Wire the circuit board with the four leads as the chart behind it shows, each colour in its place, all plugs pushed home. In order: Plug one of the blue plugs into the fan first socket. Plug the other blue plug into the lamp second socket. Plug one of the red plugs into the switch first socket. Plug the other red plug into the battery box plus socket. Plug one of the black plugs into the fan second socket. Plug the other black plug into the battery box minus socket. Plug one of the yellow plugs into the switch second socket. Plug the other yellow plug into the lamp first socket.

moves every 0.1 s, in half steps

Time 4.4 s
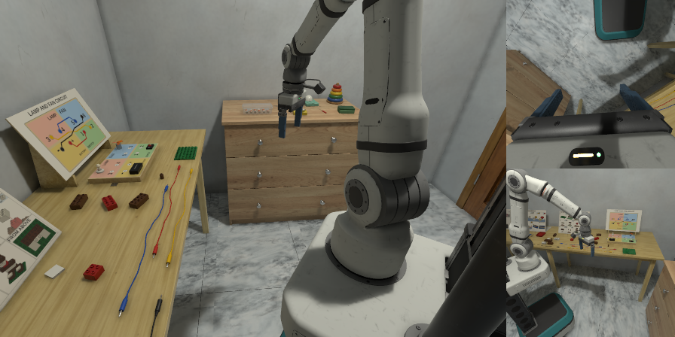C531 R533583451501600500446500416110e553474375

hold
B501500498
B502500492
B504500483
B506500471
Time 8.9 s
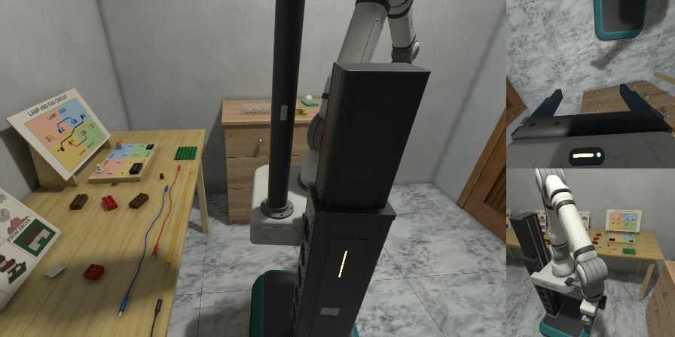C531 R631583495500600499400500501110e578474436

B533489651
B536493650
B534492649
R504500499 B530491644
B530497631
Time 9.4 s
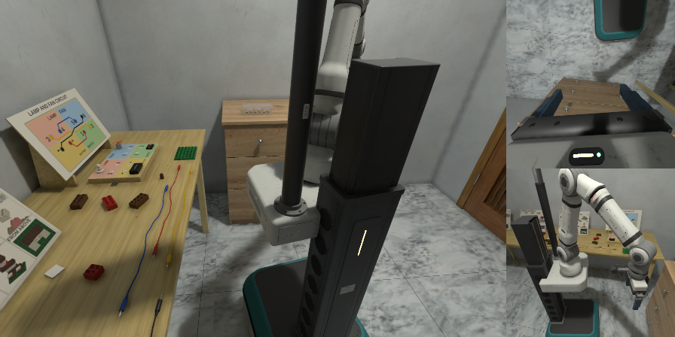C531 R597582528500600500405500469110e565474456

B528499622
B523497616
R515498493 B524503599
B521505583
B515502571
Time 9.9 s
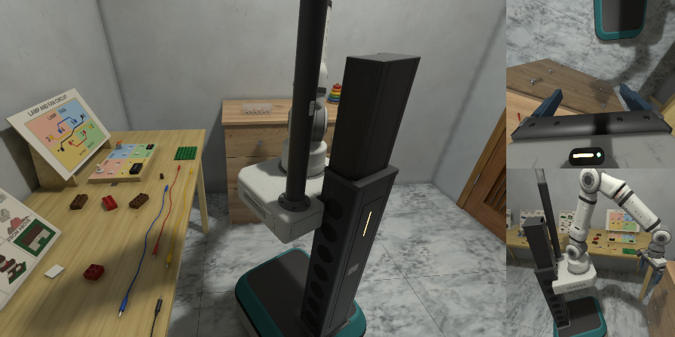C531 R561583547501600499417500444110e550474469

R515498495 B514505553
R498500501500502500500 B510508535
R496502501 B505506522
hold
R503500497
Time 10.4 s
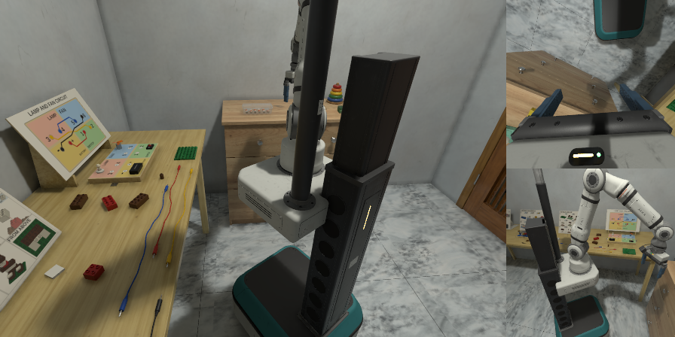C531 R551583550500600499421500439110e544474472

R498500501
hold
hold
hold
hold
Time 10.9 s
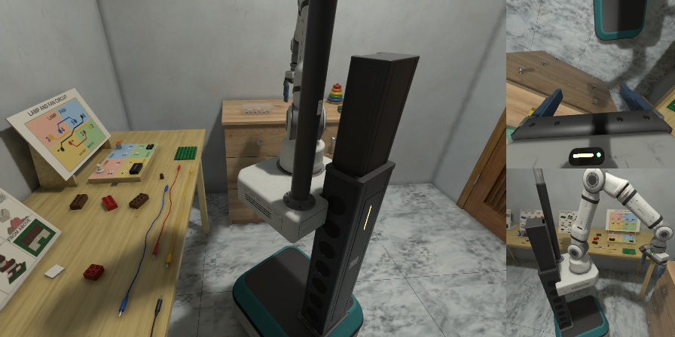C531 R552583550500600499421500439110e544474472

B500500500
R500504500
R500516500e500516500
R500532500e500534500
R500548500e500546500
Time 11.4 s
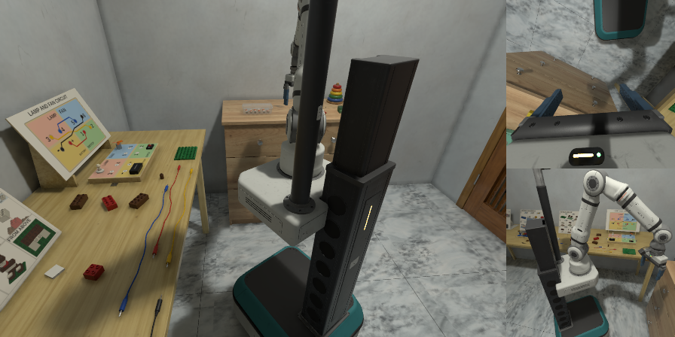C531 R552587549500600499421500439110e545477472

R500554500e501548504
R500556500e500548506
R500550500e501546502
R500542500e499544498
R500540500e499544498
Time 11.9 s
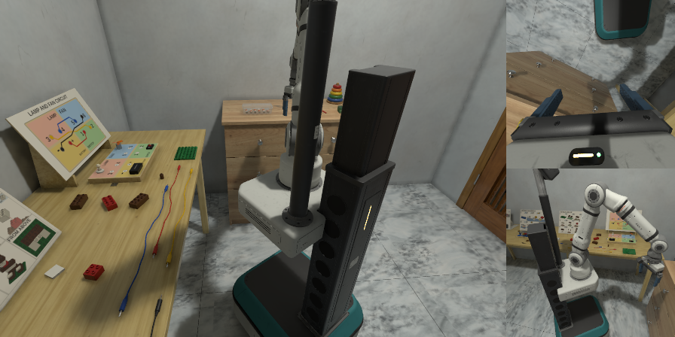C531 R552600549500600499421500439110e544489473

R500544500e500544500
R500544500e500544500
R500544500e500544500
R500542500e500544500
R500536500e499542496
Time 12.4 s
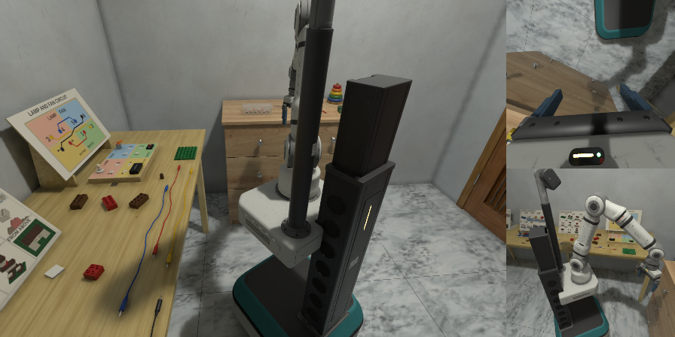C531 R552611550500600499421500439110e544500473

R500524500e500536492
hold
hold
hold
hold
hold
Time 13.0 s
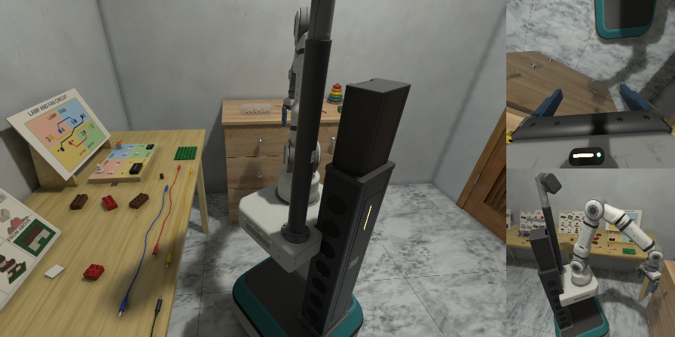C531 R552613550500600500421500439110e544505472

R486498488500498500460
R469494474500496500460
R445488456498490499460
R429486446494482495460
R413486432491468492460
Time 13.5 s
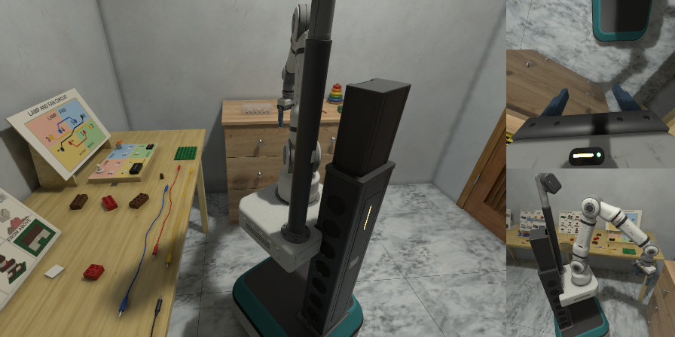C531 R542611542502600498425500434081e541503465

R402486425490454488460
R402488423488446487460
R407490428489442485463
R412494430488440483500
R412494430490440482500
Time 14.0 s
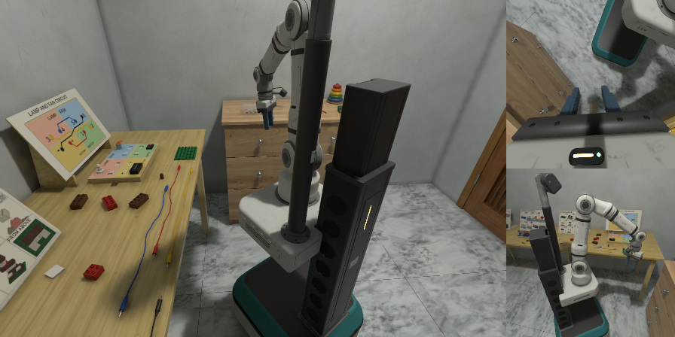C531 R519608524517598494461501408036e536501455

R410496431494440481500
R410496431497440482500
R410498431499440482500
R411500433499440482500
R410502431501440481500
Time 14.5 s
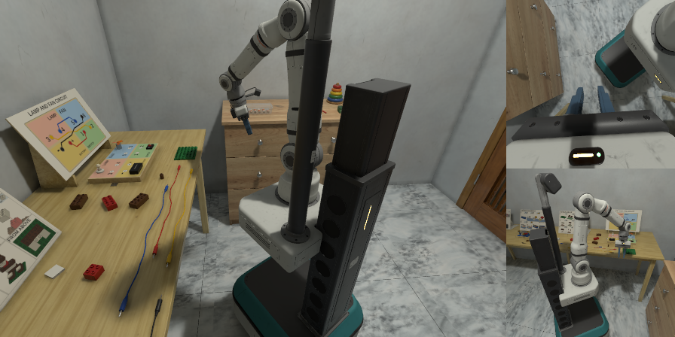C531 R496607507535594505512501401026e531501451

R410504431502440480500
R412504430507440481500
R410506431509440483500
R410508431510440484500
R410510431510440484500
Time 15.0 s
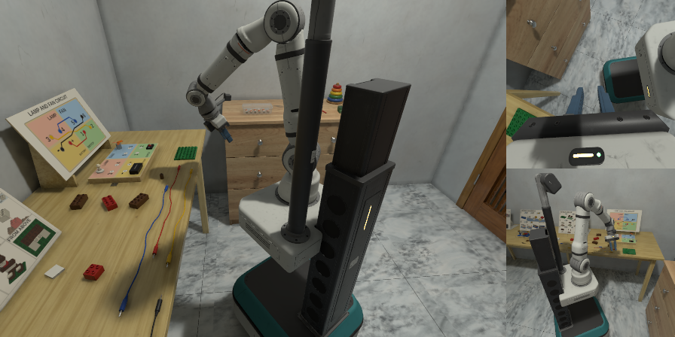C531 R474608490541586531560501420026e520502448

R410512431512440486500
R410512431515440487500
R411516433516440491500
R411518433516440491500
R411520433517440493500
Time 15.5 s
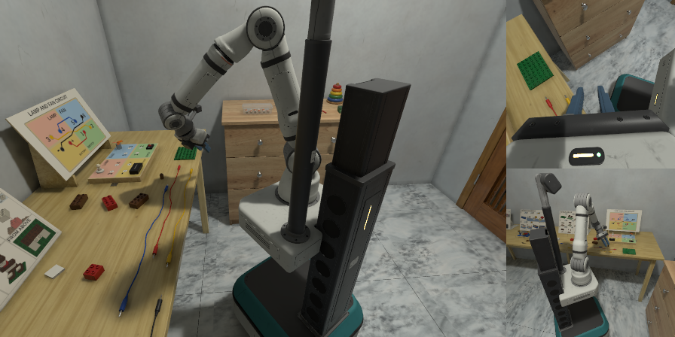C531 R452611474526576560592500460026e507506440

R408522432519440494500
R405528426518442499500
R399534422515448500500
R405538426511464501500
R419538439506478500500
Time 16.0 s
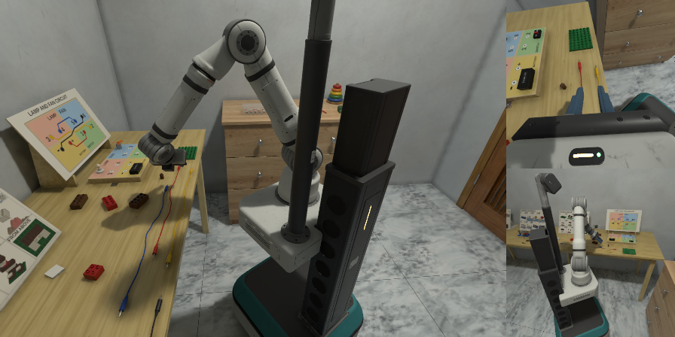C531 R428618455498566575600500504026e492514427

R439538456502488501500
R455534470
R474528483
R487522491
R495514497
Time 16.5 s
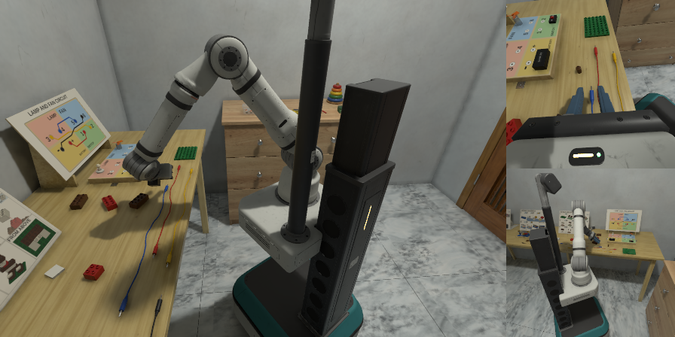C531 R418626448494565576600500509026e483521422

R498508499
hold
hold
hold
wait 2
R499508504500500500491
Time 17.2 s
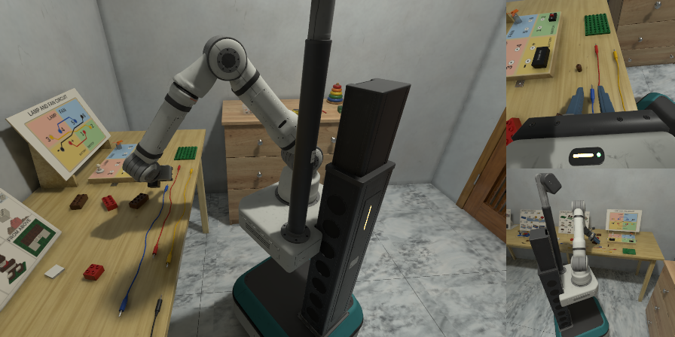C531 R418627448493565576600500509026e482522422

R498518509
R498526513502502499500
R498528515
R499534511
R500538508
